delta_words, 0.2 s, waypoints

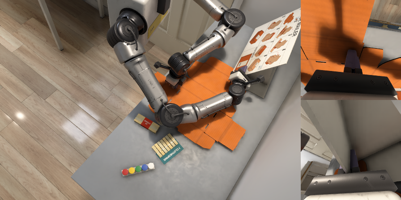R 512 959 690, 44 12 89, 73 53 -43, 3. L 174 1019 628, 2 100 0, 64 -1 77, 0. Base. Camera 1893, 5 88 47, 100 -6 0

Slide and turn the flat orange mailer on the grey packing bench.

R right 7 down 2 away 4 tipaway 0 close 3 L left 9 down 14 away 2 tipleft 1 B500500500
